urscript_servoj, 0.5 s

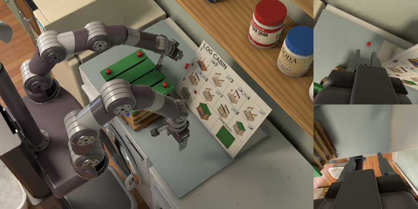R joints 15 5 34 104 0 37 -15, 382 -272 214, 0 0 -100, 0 -100 0, 68. L joints -16 35 44 48 -37 30 60, 644 87 170, 51 16 -85, 25 -97 -3, 34. Torso joints 803. Base. Camera -53 -846 1694, 27 43 -86, 82 -57 -3
servoj([0.2553, 0.0888, 0.6019, 1.8123, 0.0072, 0.6390, -0.2653]) # right
rq_move(70) # right
servoj([-0.2854, 0.6168, 0.7758, 0.8439, -0.6499, 0.5154, 1.0435]) # left
rq_move(163) # left
set_torso([0.803])
set_base([0.000, 0.000, 0.0000])

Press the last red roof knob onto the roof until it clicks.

servoj([0.2566, 0.0854, 0.6023, 1.8158, 0.0075, 0.6393, -0.2668]) # right
servoj([-0.2086, 1.2040, 0.3713, 0.5516, -0.3203, 0.5668, 0.5814]) # left
